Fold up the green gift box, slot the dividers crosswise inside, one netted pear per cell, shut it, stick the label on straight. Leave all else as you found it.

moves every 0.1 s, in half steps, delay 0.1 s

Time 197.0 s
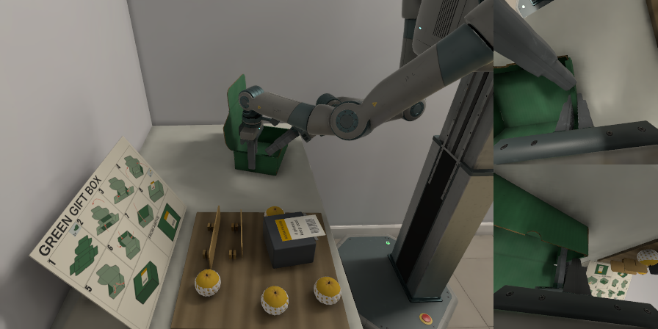C534 R515651489420555475526495404000e648625529 L502669492500600499471499404009e568596441

hold
hold
hold
hold
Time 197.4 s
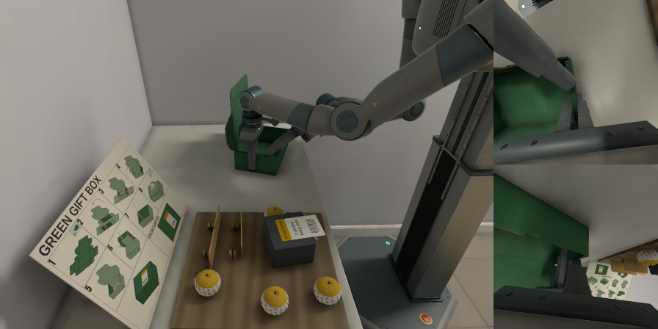C534 R515651489420555475526495404000e648625529 L502669492500600499471499404009e568597441

hold
hold
hold
hold
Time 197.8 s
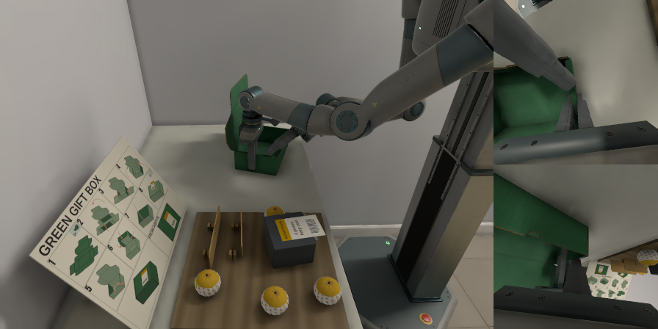C534 R515651489421555475526495404000e648625529 L502669492500600500471499404008e568597441

hold
hold
hold
hold
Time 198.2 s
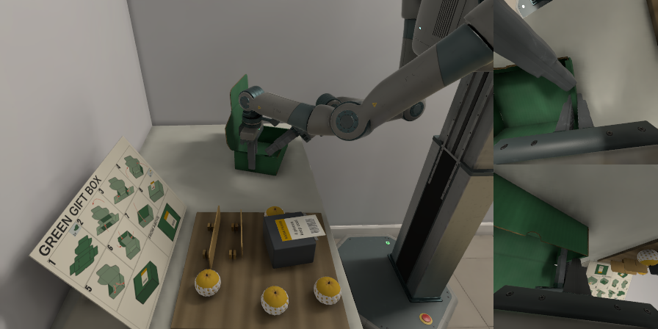C534 R515651489421556475526495404000e648625529 L502669492500600500471500404008e568597441

R506504497 L500512503
R506468497507500487522 L500506503
R507456507522494485500 L500502503
R509448517539488487500 L500498500
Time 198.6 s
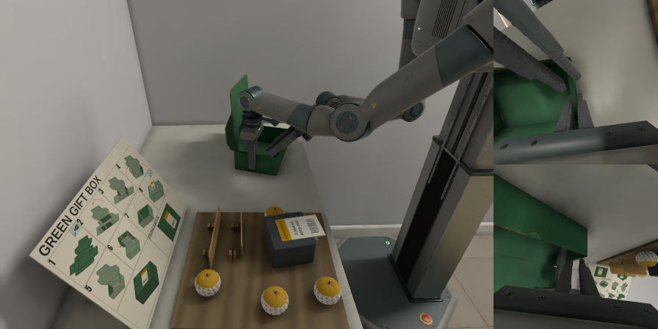C534 R515649488424560477526497404022e647625527 L502669492500600500471499404008e569598441

R520470529557482485500 L499498483
R526488537567478486500 L497498462500496500500
R526500543572476484500 L497498432500494500500
R527504544574476484500 L496498410500492500500
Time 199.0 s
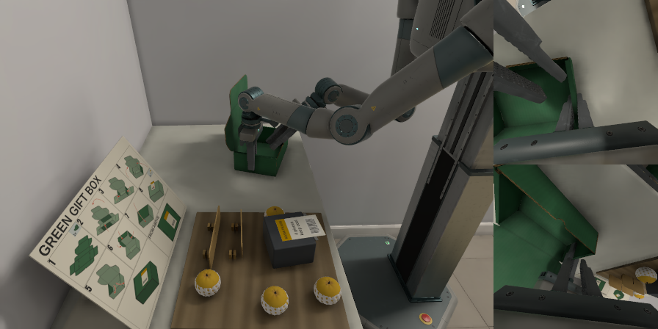C534 R518646494431571491538525411022e640626529 L501669488500600500472500404009e570599437

R526504543574476484500 L497498394500492500500
R526504543574476484500 L495498384500490500500
R524502544574476484500 L494498386500490500500
R524502544570478483500 L493498393500490500500
